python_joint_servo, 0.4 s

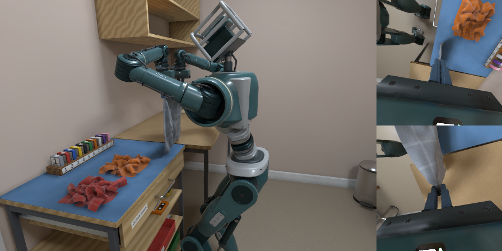R joints 119 61 -90 110 -67 108 -43, 382 -274 1128, -1 0 -100, 99 10 -1, 9. L joints 114 17 -81 101 117 -100 6, 348 5 1138, -1 -1 -100, 99 12 -1, 2. Torso joints 379. Base. Camera -217 1005 1303, 38 -88 -27, -92 -39 -2
right.servo_j([2.071, 1.058, -1.574, 1.921, -1.173, 1.886, -0.747])
right.gripper.move(0.009)
left.servo_j([1.992, 0.293, -1.406, 1.764, 2.036, -1.750, 0.097])
left.gripper.move(0.002)
torso.move(0.379)
base.move(0.000, 0.000, 0.000)

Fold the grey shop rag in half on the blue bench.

right.servo_j([2.019, 1.120, -1.585, 2.042, -1.205, 1.826, -0.705])
right.gripper.move(0.004)
left.servo_j([1.973, 0.332, -1.405, 1.874, 2.034, -1.727, 0.150])
left.gripper.move(0.000)
